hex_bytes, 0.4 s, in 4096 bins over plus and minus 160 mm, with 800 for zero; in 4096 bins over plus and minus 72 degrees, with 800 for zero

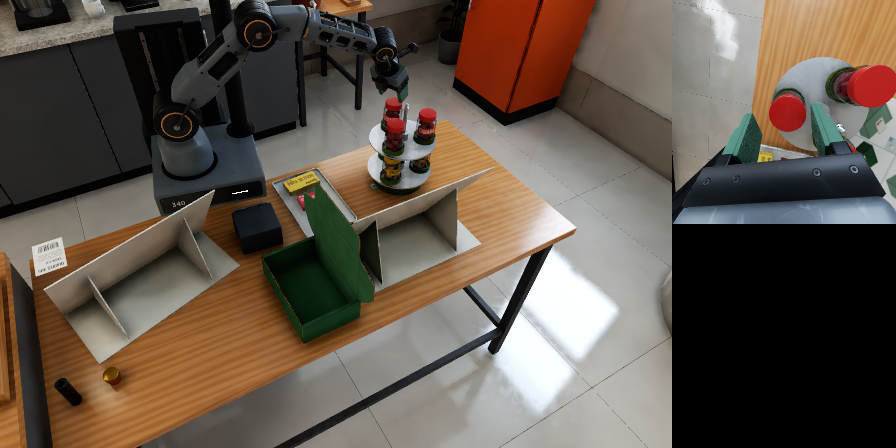R 175 770 1273, 26 92 30, 75 0 -66, 62. Base. Camera 1864, 0 73 69, 100 0 0

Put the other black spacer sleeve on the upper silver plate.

5EE73F48580F7C17F37DF800800800
